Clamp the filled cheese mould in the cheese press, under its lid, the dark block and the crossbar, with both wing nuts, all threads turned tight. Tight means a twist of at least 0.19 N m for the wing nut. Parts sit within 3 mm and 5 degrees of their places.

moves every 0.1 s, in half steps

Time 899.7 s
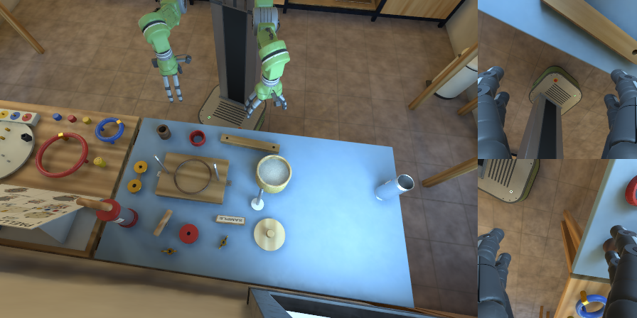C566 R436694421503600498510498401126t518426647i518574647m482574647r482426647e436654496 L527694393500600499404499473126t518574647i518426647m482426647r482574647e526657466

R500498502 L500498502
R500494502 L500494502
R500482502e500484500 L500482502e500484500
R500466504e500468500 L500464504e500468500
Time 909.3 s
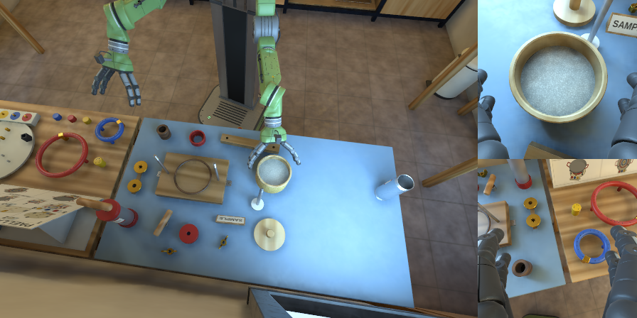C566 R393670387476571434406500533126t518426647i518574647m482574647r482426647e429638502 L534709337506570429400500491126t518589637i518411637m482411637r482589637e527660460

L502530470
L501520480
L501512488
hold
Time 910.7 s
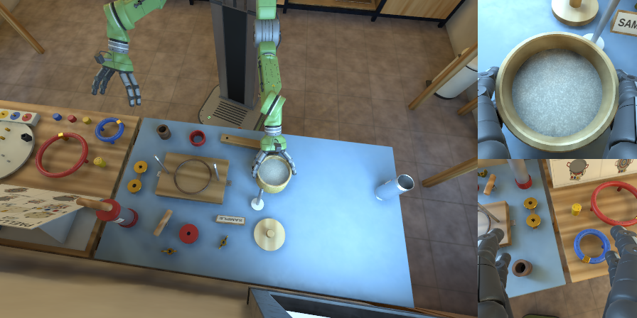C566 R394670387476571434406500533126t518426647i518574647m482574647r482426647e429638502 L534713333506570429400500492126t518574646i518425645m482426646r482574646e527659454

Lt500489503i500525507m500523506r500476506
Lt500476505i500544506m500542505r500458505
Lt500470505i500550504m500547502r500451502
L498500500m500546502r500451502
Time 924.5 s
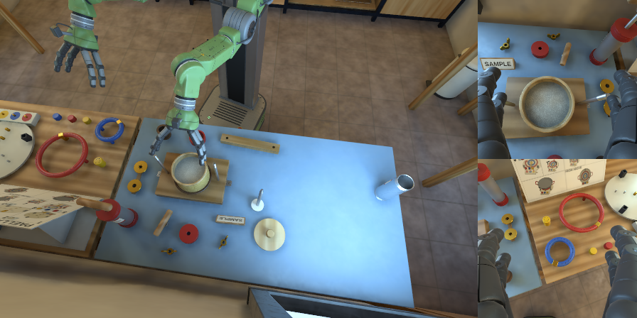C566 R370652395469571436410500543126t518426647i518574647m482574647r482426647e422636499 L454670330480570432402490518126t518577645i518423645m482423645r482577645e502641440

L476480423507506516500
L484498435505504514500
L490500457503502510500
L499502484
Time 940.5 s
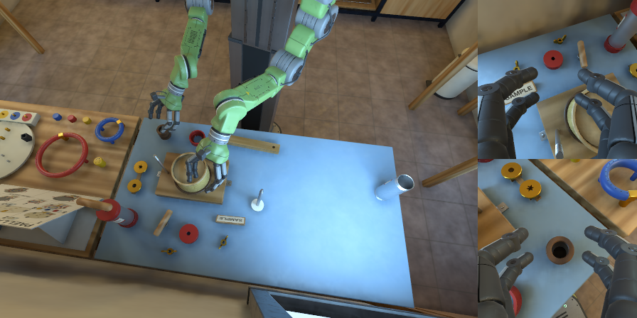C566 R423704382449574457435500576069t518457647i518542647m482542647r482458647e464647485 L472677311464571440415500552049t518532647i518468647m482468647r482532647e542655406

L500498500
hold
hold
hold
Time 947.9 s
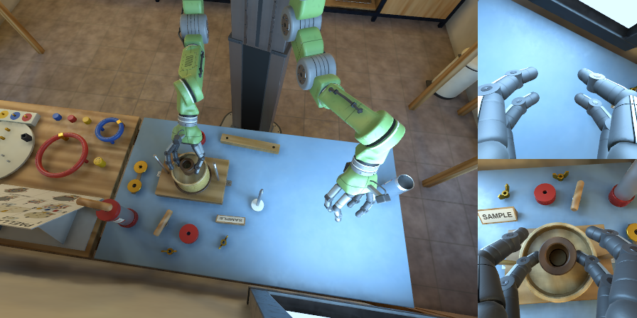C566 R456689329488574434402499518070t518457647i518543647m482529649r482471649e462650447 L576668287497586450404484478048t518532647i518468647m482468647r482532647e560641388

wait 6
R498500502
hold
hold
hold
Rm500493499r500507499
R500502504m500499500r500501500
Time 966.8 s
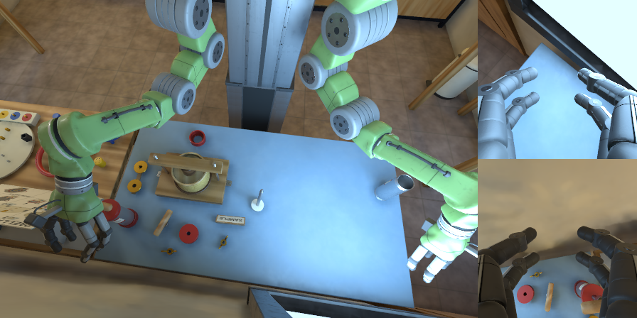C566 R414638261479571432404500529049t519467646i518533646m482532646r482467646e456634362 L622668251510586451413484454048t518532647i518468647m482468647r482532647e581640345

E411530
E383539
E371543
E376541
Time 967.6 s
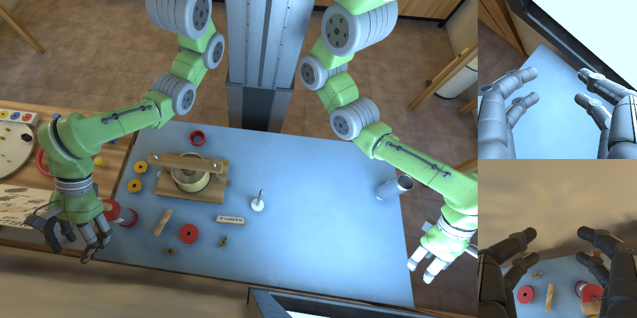C566 R414638261479571432404500529049t519467646i518533646m482532646r482467646e456634362 L622668251510586451413484454048t518532647i518468647m482468647r482532647e581640345

hold
hold
hold
hold
L487494501499502498500t500498500i500502500m500502500r500498500
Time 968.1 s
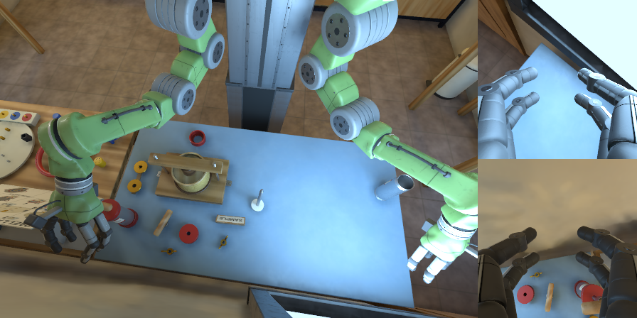C566 R414638261479571432404500529049t519467646i518533646m482532646r482467646e456634362 L622668251510586451413484454048t518532647i518468647m482468647r482532647e581640345

L472488502499506498500t500492500i500508500m500508500r500492500
L444478504500512496500t500488500i500512500m500512500r500488500
L418468505501516493500t500488500i500512500m500512500r500488500
L395460503500522491500t500496499i500506499m500506499r500493499
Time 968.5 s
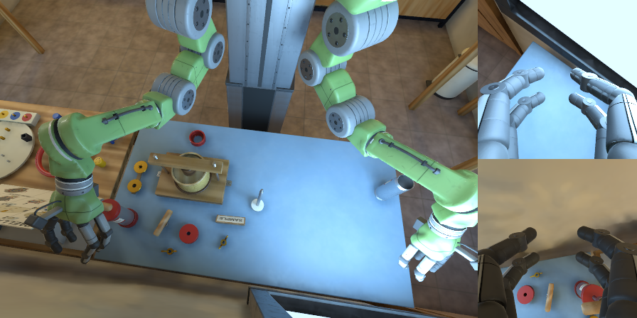C566 R414638261479571432404500529049t519467646i518533646m482532646r482467646e456635362 L612664251509586450409486460027t518521647i518478647m482478647r482522647e577640347

L383458504502526490500t500486495i500520493m500520493r500480493
Re499498498 L376462505502526490500t500498499i500503499m500503499r500497499e468502502
Re499496498 L372466505505526491500t500491498i500513496m500513496r500487496e470506497
L371478507507528490500t500505503i500493504m500493504r500508504
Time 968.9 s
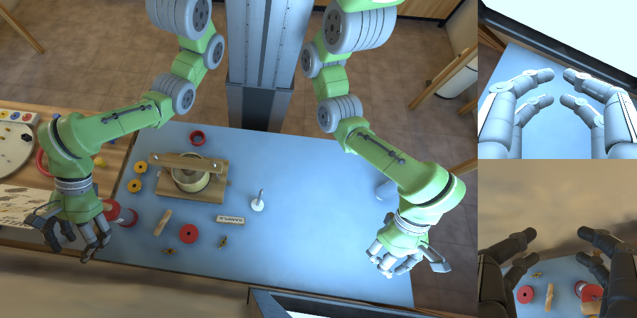C566 R414638261479571432404500529049t519467646i518533646m482532646r482467646e456634362 L588657252507586450403494476010t518514644i518488644m482488644r482511644e571640349

L371486507508528489500i500494503m500494503r500507503
L371502512508528489500
L373514515511528490500i500496501
L374528519512528492500r500501500
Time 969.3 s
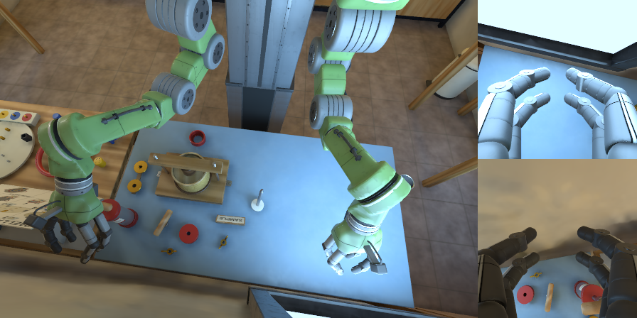C566 R414638261479571432404500529049t519467646i518533646m482532646r482467646e456634362 L561656254505589454400503496019t518518647i518483647m482483647r482518647e564639349

L378540522514528491500
L385552523514526491500
L389560523514526493500
L394568523515524495500
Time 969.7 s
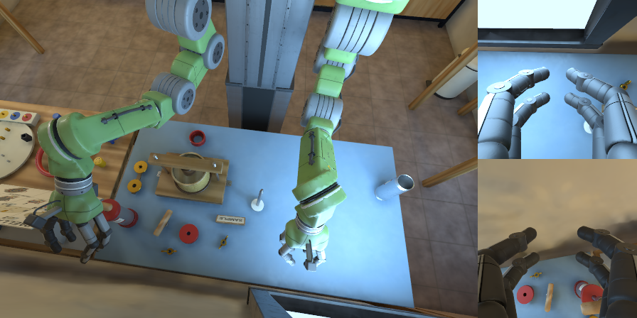C566 R414638261479571432404500529049t519467646i518533646m482532646r482467646e456634362 L537666258503592462402509515019t518518647i518482647m482483647r482518647e558639349

L398574523517524494500
L403580523518524496500
L405582522519524498500
L407586523521522497500
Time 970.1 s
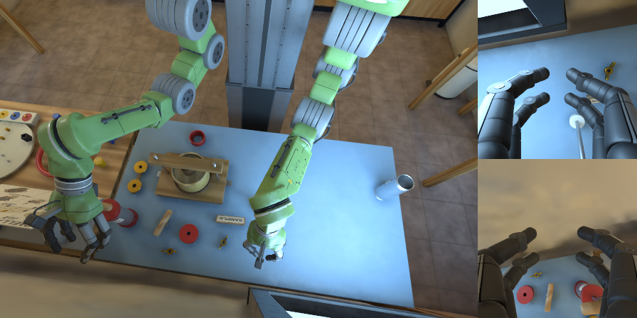C566 R414638261479571432404500529049t519467646i518533646m482532646r482467646e456634362 L516683263502597474406510532020t518518647i518482647m482483647r482518647e551641345

L411588522522522499500
L413590521522522499500
L414588518522522501500
L422582517521520501500
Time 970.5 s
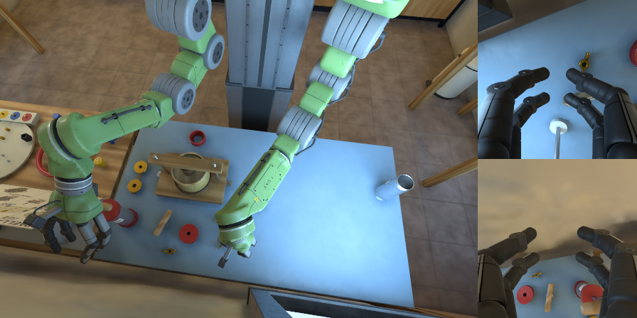C566 R414638261479571432404500529049t519467646i518533646m482532646r482467646e456634362 L500699267502599487411507546020t518518647i518482647m482483647r482518647e541641337

L434570515519516502500
L455550512512512503500
L472530506508508503500
L490514502
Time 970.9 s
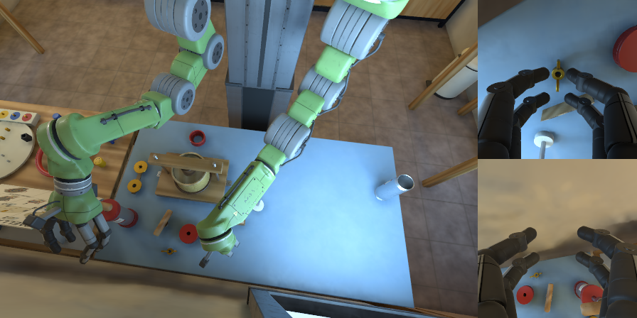C566 R414638261479571432404500529049t519467646i518533646m482532646r482467646e456634362 L487713270501600500417501556020t518518647i518482647m482483647r482518647e533639331

L499502503
L504498503
hold
hold
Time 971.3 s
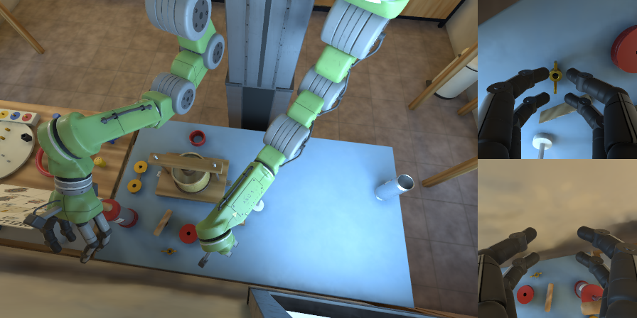C566 R414638261479571432404500529049t519467646i518533646m482532646r482467646e456634362 L486714270500600500417500556020t518518647i518482647m482483647r482518647e533639330

hold
L504500500
L506500499
hold
hold
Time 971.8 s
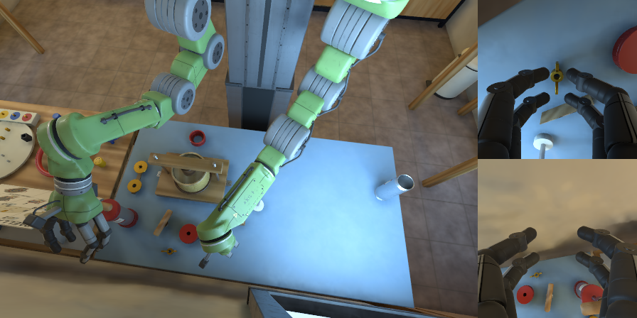C566 R414638261479571432404500529049t519467646i518533646m482532646r482467646e456634362 L487714269500600500417500556020t518518647i518482647m482483647r482518647e533639330

hold
L503502501
L504508503
L504518503
L504528505
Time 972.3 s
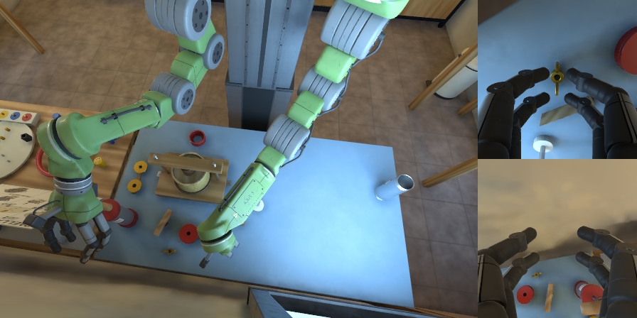C566 R414638261479571432404500529049t519467646i518533646m482532646r482467646e456634362 L487715269500600500417500556020t518518647i518482647m482483647r482518647e533640330

L504532505
L504530505
L502522504
L502514504
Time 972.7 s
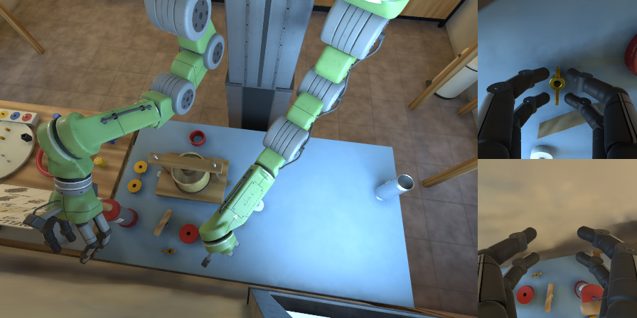C566 R414638261479571432404500529049t519467646i518533646m482532646r482467646e456634362 L487722270500600500417500556020t518518647i518482647m482483647r482518647e533642330

hold
L504500503
hold
hold
L503500501t500497500i500503500m500503500r500497500
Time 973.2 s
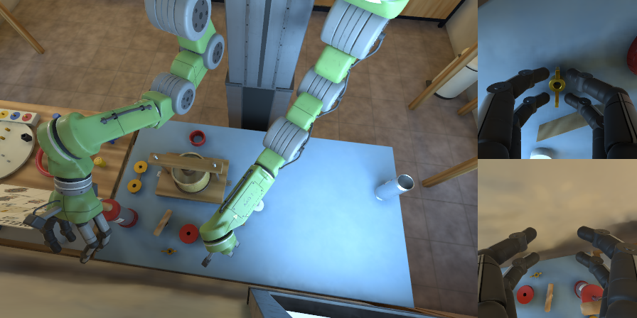C566 R414638261479571432404500529049t519467646i518533646m482532646r482467646e456634362 L487723270500600500417500556020t518518647i518482647m482483647r482518647e533642330

Lt500495500i500505500m500505500r500495500
Lt500495500i500505500m500505500r500495500
L502500504t500495500i500505500m500505500r500495500
Lt500495500i500505500m500505500r500495500
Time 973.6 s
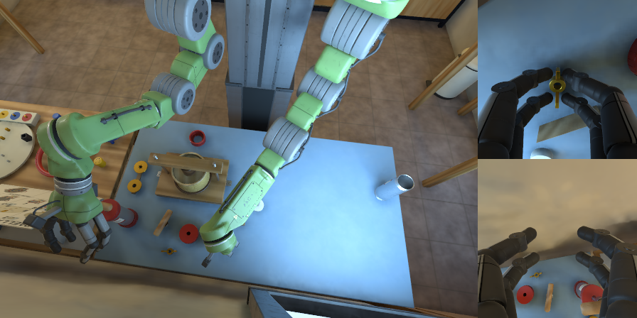C566 R414638261479571432404500529049t519467646i518533646m482532646r482467646e456634362 L487723270500600500417500556009t518512647i518487647m482487647r482513647e533642330

Lt500495500i500505500m500505500r500495500
Lt500495500i500506500m500505500r500495500
L503498501t500499500i500501500m500506500r500495500
Lt500494497i500509496m500509496r500491496
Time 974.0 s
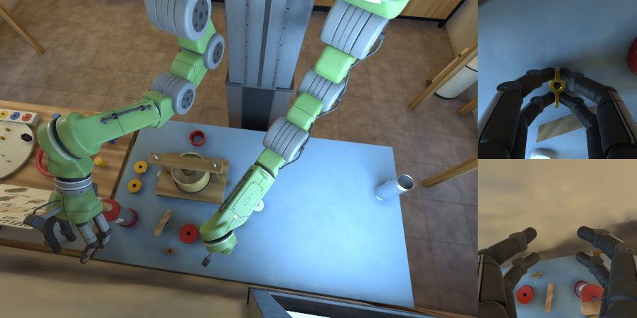C566 R414638261479571432404500529049t519467646i518533646m482532646r482467646e456634362 L487723270500600500417500556002t518509647i518490648m482491648r482509647e533642330

Lt500483491i500525486m500524486r500476486
Lt500473483i500537474m500537473r500463473
Lt500472481i500539471m500539470r500461471
Lm500538472r500462472
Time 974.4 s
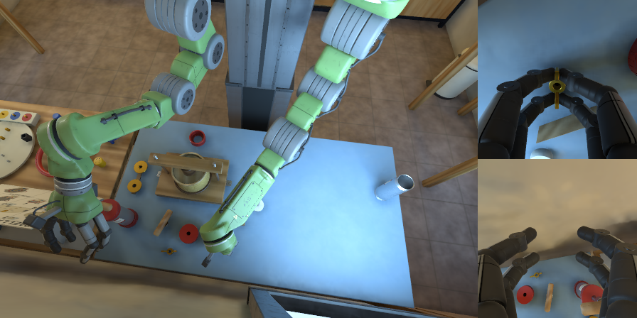C566 R414638261479571432404500529049t519467646i518533646m482532646r482467646e456634362 L487723270500600500417500556000t518506646i518492646m482493646r482507646e533642330

Lt500473483
hold
Lm500538472
R505504502502496504500t500505500i500495500m500495500r500505500 L501494502
R507514501503492507500t500510500i500489500m500490500r500511500 L503486501
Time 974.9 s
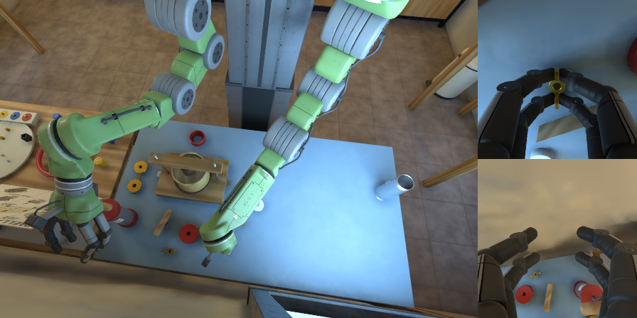C566 R414639261479571433404499528045t519470646i518531646m482531646r482469646e456634362 L487723270500600500417500556000t518506646i518492646m482493646r482507646e533642330

R512532503509480515500t500511500i500489500m500489500r500511500e502504499 L504470503498498501500e505502506
R517556503517468527500t500510500i500489500m500489500r500511500 L505450502496498502500
R524572504521458535500t500507498i500490497m500490497r500510497 L510432498484498508500
R527580505523454536500t500500501i500499500m500500501r500501500 L522422490466496516500
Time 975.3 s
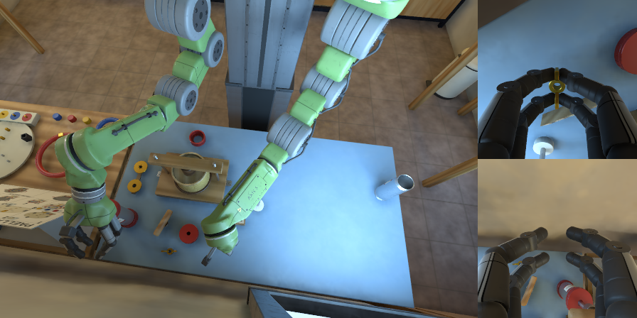C566 R417651261481575437402478503019t519482645i518517645m482518645r482482645e457638364 L488712269496600492416501555000t518506646i518492646m482493646r482507646e536643334

R527580505525450535500t500501500i500499500m500499500r500501500 L536414488449492524500
R531586505529446535500t500510496i500485495m500486495r500514495 L546400481440488528500
R536596505534440535500t500501500i500501501m500500501r500499501 L553388475438488529500
R540606506538436533500t500503499i500496499m500496499r500504499 L554380468444488526500
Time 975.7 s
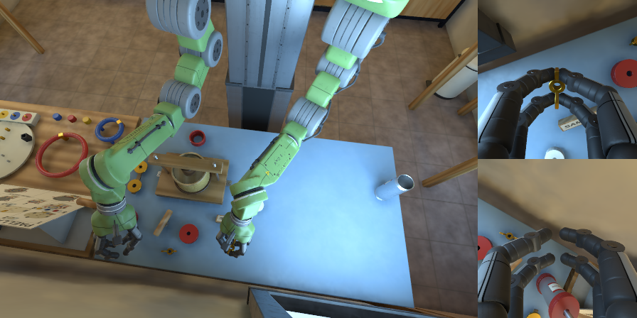C566 R424670262485584447418460460011t519486645i518512644m482513644r482487644e459642363 L497691264480586453412505547000t518506646i518492646m482493646r482507646e551650353

R539606504540432530500t500495503i500508503m500507503r500493503 L552380465455486521500
R541606503542432524500i500504502 L548390466467486515500
R540604501544432519500 L541404470478488510500
R539602499545432512500 L530430479485492505500
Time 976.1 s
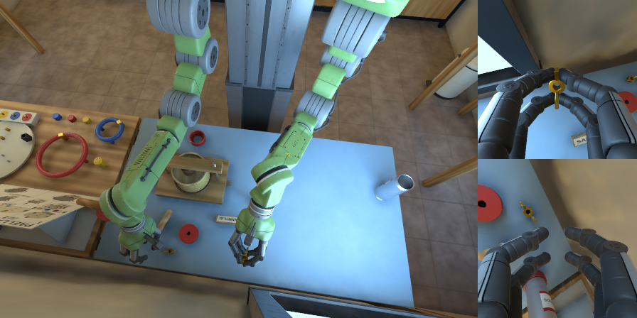C566 R432693263491595469455468417019t519482647i518518647m482518646r482482646e459645357 L506669256477572435408505538000t518506646i518492646m482493646r482507646e558650360

R541596498545432506500 L521454488
R539588497542438500500 L511478495496498502500
R534576497536446496500
R523554498527460496500
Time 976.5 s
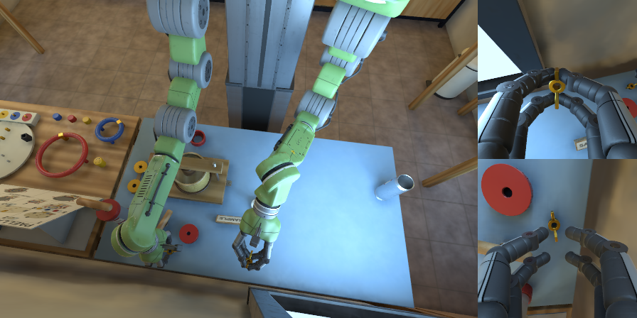C566 R439710262499600495494495400019t519482647i518518647m482518646r482482646e458643343 L508666255477570433407505537000t518506646i518492646m482493646r482507646e558649360

R515534500516474497500
R507514501508488498500
hold
hold
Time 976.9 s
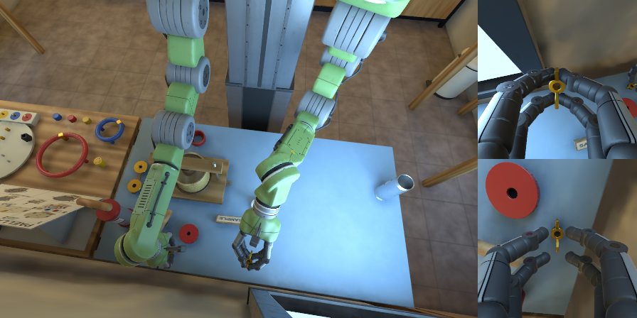C566 R441714262500600501502501400019t519482647i518518647m482518646r482482646e457641337 L508666255477570433407505537000t518506646i518492646m482493646r482507646e558650360

hold
hold
hold
hold
R503498501
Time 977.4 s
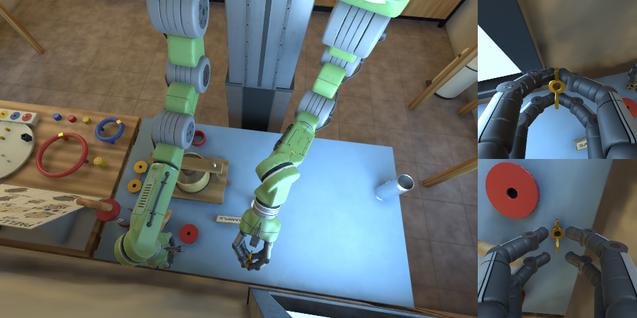C566 R441714262500600500502500400019t519482647i518518647m482518646r482482646e457641337 L508666255477570433407505537000t518506646i518492646m482493646r482507646e558650360

L502498504
hold
hold
R501498502
R501500502
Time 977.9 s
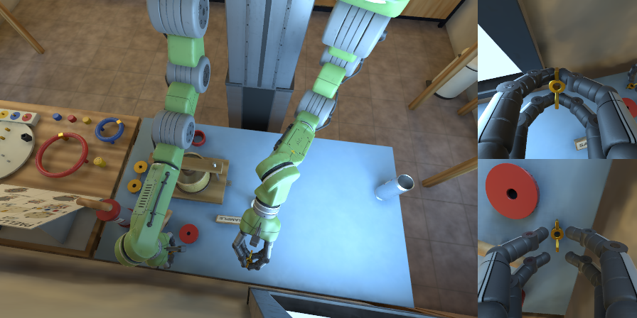C566 R441713262500600500502500400019t519482647i518518647m482518646r482482646e457641337 L508666255477570433407505537000t518506646i518492646m482493646r482507646e558650360

R501504502
R501512502
R499522503499502498500
R499530503
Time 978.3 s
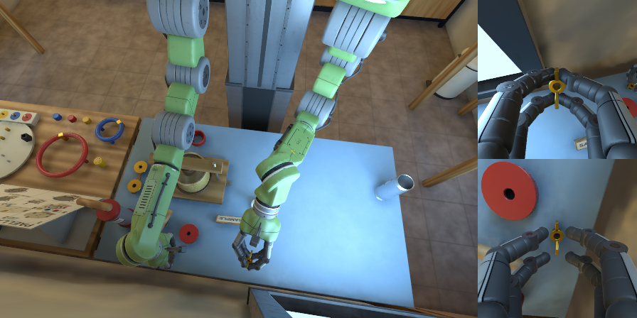C566 R441715262500600501502501400019t519482647i518518647m482518646r482482646e457642337 L508666255477570433407505537000t518506646i518492646m482493646r482507646e558650360

R499532503498502501500
R498526501498502501500 Lt500474484m500538471
R499518503
R499510503
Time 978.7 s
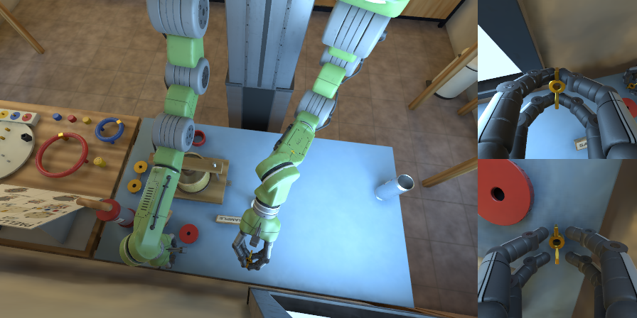C566 R440722262500600500500500400019t519482647i518518647m482518646r482482646e457644336 L508666255477570433407505537000t518506646i518492646m482493646r482507646e558650360

R501504502
hold
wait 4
R502498504
hold
